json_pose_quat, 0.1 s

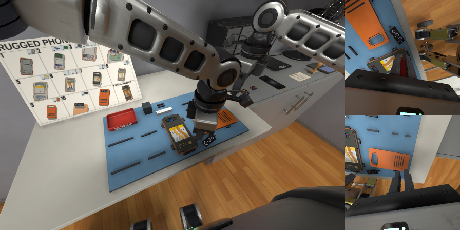R 407 -328 140, 0 0 -100, 50 -86 0, 11. L 305 -156 86, 0 0 -100, -89 46 0, 12. Base. Head -15 47. Camera 117 -20 405, 65 -17 -74, -26 -97 0
{"right": {"position": [0.407, -0.328, 0.140], "rotation": [0.000, 0.965, 0.261, -0.001], "gripper": 0.011}, "left": {"position": [0.305, -0.156, 0.086], "rotation": [0.000, 0.518, -0.856, 0.002], "gripper": 0.012}, "base": [0.000, 0.000, 0.000], "head": [-0.259, 0.828]}

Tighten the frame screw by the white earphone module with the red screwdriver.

{"left": {"position": [0.305, -0.156, 0.079], "rotation": [0.000, 0.563, -0.827, 0.002], "gripper": 0.000}, "head": [-0.262, 0.828]}
